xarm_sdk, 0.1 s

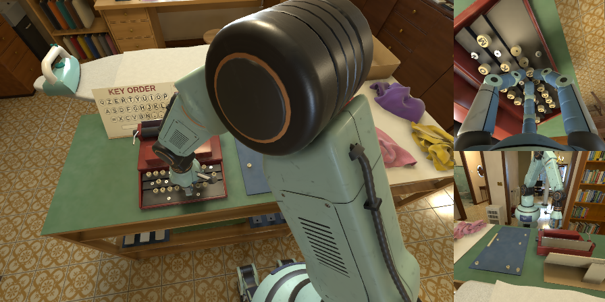R 350 283 882, 8 0 -100, -51 86 -4, 15, tips 0 -15 147, 13 8 147, -14 8 147. Base. Head -8 56. Camera 43 200 1515, 55 -8 -83, -14 -99 0
arm.set_servo_cartesian([350.2, 283.1, 882.5, -177.6, 4.2, -149.4])
arm.set_gripper_position(90)
arm.move_thumb(0.0, -15.1, 147.1)
arm.move_index(13.4, 8.1, 146.9)
arm.move_middle(-13.7, 8.0, 146.9)
base.move(0.0, 0.0, 0.0)
head.move(-7.9, 56.2)

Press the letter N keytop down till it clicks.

arm.set_servo_cartesian([351.9, 282.9, 881.7, -176.7, 5.3, -149.4])
arm.set_gripper_position(31)
arm.move_thumb(0.0, -9.3, 147.1)
arm.move_index(8.4, 5.1, 146.9)
arm.move_middle(-8.8, 5.0, 146.9)
base.move(0.2, 0.2, 0.0)
head.move(-7.9, 56.0)
